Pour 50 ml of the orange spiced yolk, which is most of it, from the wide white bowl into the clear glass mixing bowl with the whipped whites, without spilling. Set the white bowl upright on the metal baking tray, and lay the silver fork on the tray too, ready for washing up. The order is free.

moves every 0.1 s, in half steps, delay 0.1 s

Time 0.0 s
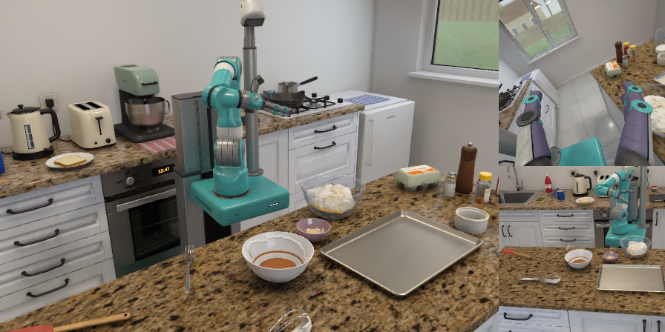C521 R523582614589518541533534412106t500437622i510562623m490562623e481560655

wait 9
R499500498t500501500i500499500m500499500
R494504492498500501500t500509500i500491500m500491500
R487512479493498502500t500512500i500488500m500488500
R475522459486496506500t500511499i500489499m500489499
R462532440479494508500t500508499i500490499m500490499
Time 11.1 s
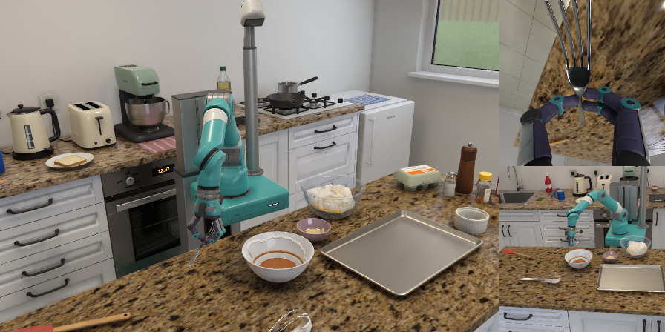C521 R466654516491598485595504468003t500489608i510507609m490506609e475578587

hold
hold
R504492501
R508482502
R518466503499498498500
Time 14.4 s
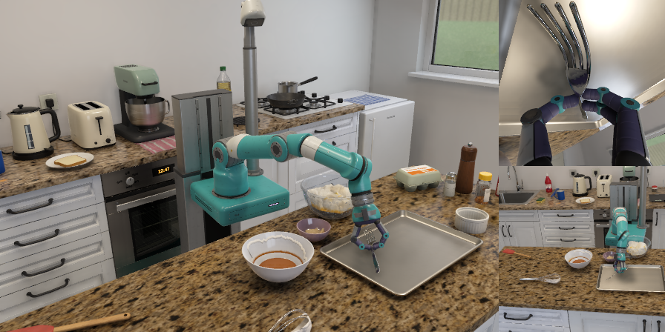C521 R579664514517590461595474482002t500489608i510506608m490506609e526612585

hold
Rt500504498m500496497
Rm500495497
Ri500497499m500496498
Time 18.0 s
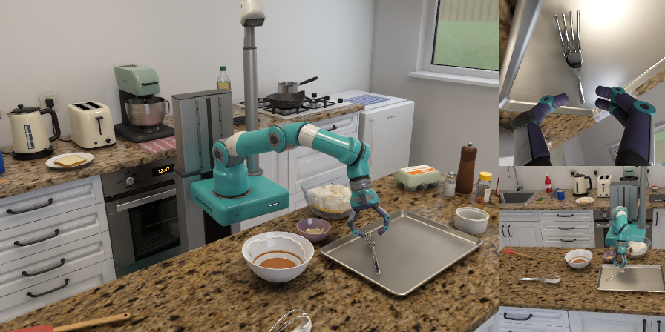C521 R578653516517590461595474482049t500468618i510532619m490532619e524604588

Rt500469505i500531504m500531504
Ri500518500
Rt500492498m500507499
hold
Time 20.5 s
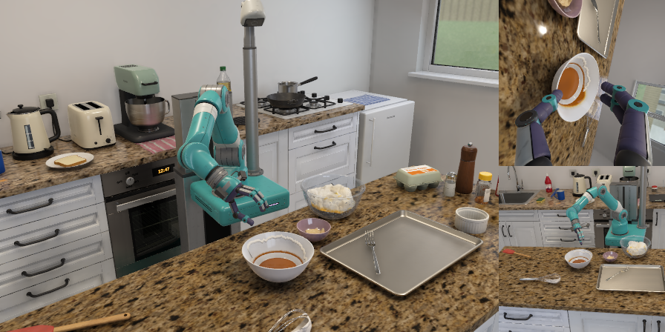C521 R495634513572556459547417469052t500466622i510532623m490532623e467574594

R469524486492516493500
R494520492496510499500
R505510497498504499500
hold
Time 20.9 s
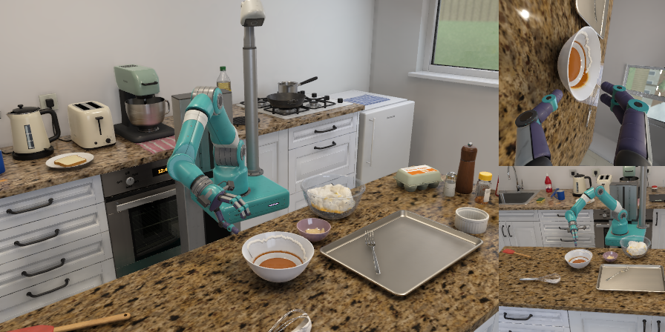C521 R490638511569550448540414470052t500466622i510532623m490532623e465575593

hold
R511518493t500504500i500496500m500496500
R519536487t500505500i500495500m500495500
R524546482t500505500i500495500m500495500
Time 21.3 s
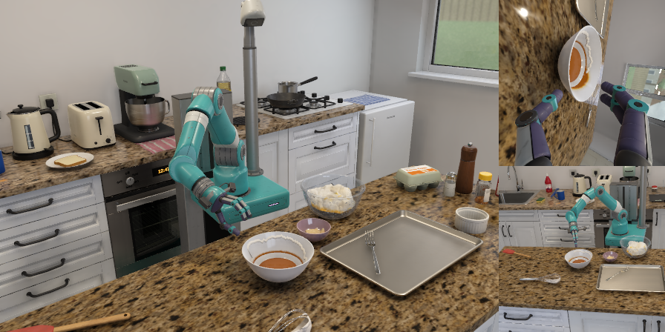C521 R491641510570550448540413470049t500468622i510531623m490531623e466577591

R524550482t500505500i500495500m500495500
R524552482t500505500i500495500m500495500
R522550484t500505500i500495500m500495500
R517536486t500506500i500495500m500495500
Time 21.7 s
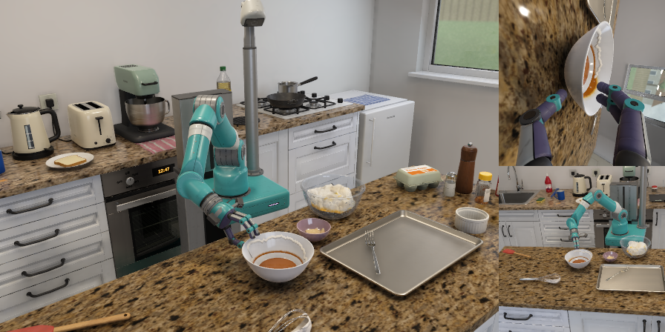C521 R496652506570550449540413470037t500474623i510525623m490525623e467583584

R511522493t500506500i500495500m500495500
R505510497t500506500i500495500m500495500
Rt500506500i500495500m500495500
Rt500506500i500495500m500495500
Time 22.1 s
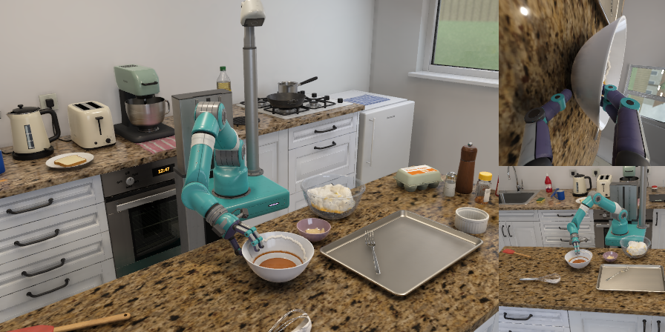C521 R498656504570550449540413470025t500480623i510520623m490519623e468585583

R500500500t500506500i500495500m500495500
Rt500506500i500495500m500495500
Rt500506500i500495500m500495500
Rt500500499i500495500m500495500
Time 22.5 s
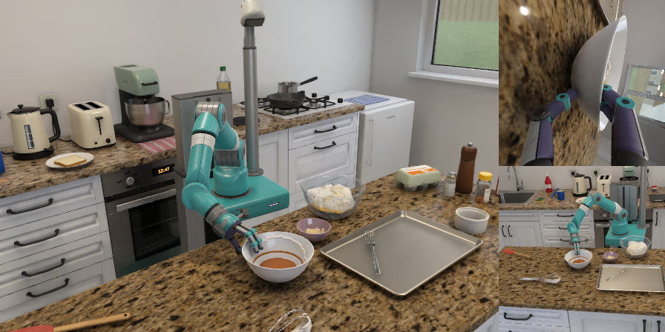C521 R498656504570550448540413470013t500486623i510514623m490514623e468585583

Ri500495500m500495500
Rt500499499i500495500m500495500
Ri500495500m500495500
Ri500494500m500494500
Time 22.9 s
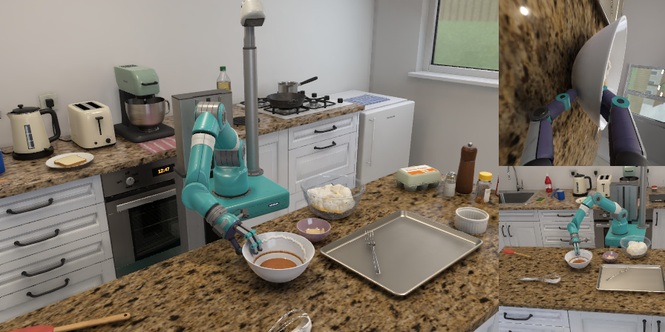C521 R498656504570550448540413470008t500486622i510509623m490508623e468585583

Rt500501500i500499500m500499500
Rt500509497i500494497m500494497
Rt500517492i500488493m500488493
Rt500524487i500483490m500482490
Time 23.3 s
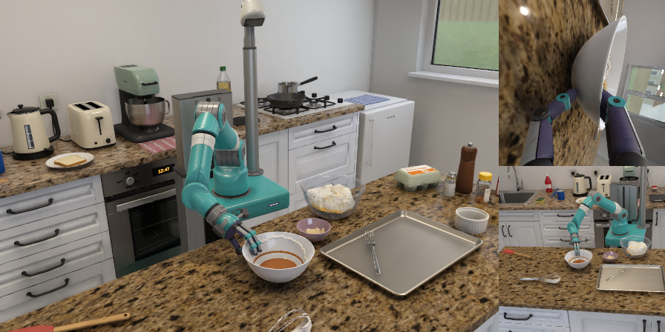C521 R498656504570550448540413470003t500488622i510505623m490505623e468585583

Rt500522488
R500496500
R500490500t500520489
R500482500
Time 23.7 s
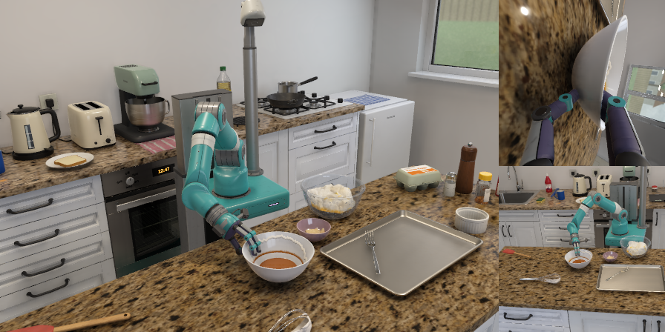C521 R498656504569550449540414470000t500490621i510504622m490504622e468584583

R500474500
R500466500
R499462502
R499466502
